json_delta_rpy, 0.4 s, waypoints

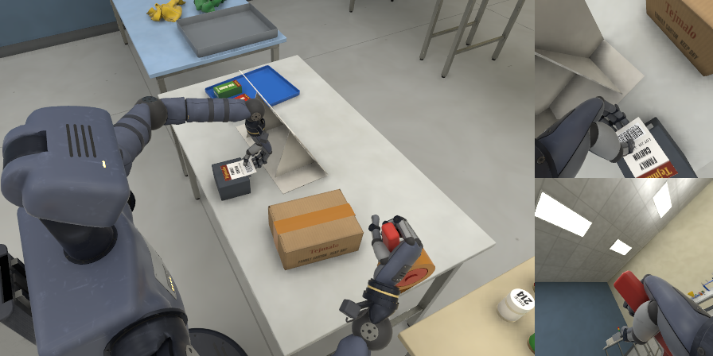R 547 -146 436, 35 92 17, 66 -37 65, 0, tips -4 19 122, 20 36 76, 5 31 75, -8 22 72, -18 23 77. L 529 412 87, -56 11 -82, -80 16 57, 24, tips 15 -25 124, 20 -66 125, 4 -63 125, -13 -64 122, -28 -63 109. Base. Camera 145 -411 1024, 32 59 -75, 86 -50 -3

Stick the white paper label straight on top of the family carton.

{"right": {"position": {"x": -0.5, "y": 0.3, "z": 0.8}, "rotation": {"roll": -0.5, "pitch": -0.2, "yaw": 0.0}, "thumb": {"thumb_x": -3.7, "thumb_y": 6.0, "thumb_z": -1.2}, "index": {"index_x": 0.1, "index_y": -1.0, "index_z": -4.5}, "middle": {"middle_x": 0.1, "middle_y": 0.2, "middle_z": -2.9}, "ring": {"ring_x": -0.3, "ring_y": 0.1, "ring_z": -3.3}, "little": {"little_x": 2.6, "little_y": 0.7, "little_z": -0.1}}, "left": {"position": {"x": -0.3, "y": 0.1, "z": 0.1}, "grip": 0.12, "thumb": {"thumb_x": 0.2, "thumb_y": -6.2, "thumb_z": 0.0}, "index": {"index_x": 0.3, "index_y": 6.5, "index_z": 0.0}, "middle": {"middle_x": 0.0, "middle_y": 8.2, "middle_z": 0.1}, "ring": {"ring_x": 0.0, "ring_y": 8.2, "ring_z": 0.0}, "little": {"little_x": 0.0, "little_y": 6.4, "little_z": 0.0}}}
